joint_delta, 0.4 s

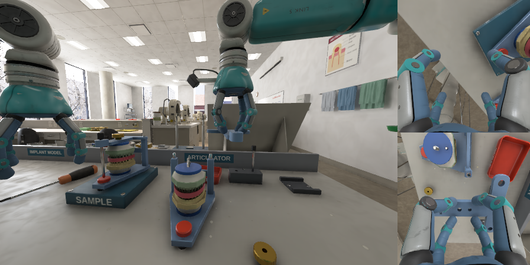R joints 103 44 -76 92 -74 91 -56, 464 -101 180, 0 0 -100, 59 -81 0, 36, tips 0 -24 122, 26 0 122, 0 26 123, -26 0 123. L joints 110 71 -101 114 -70 74 60, 425 257 128, 0 -1 -100, 100 3 0, 96, tips 0 55 123, 54 0 123, 0 -54 123, -55 0 123. Torso joints 388. Base. Camera 170 -7 203, 99 -7 -11, -7 -100 0

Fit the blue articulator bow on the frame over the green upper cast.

R532372483454502470576485t500520489i471500485m500470483r531500483 L501500501500501501500501t500500500i500500500m500500500r500500500 T499 B500500500
